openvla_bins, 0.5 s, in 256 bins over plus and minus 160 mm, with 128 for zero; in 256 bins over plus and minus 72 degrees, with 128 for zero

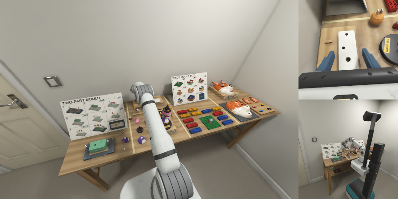R 25 -2 1035, 71 41 58, 26 60 -75, 70. Base. Camera 715, 0 -78 -63

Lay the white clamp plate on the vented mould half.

135 136 139 129 129 127 162 128 128 128
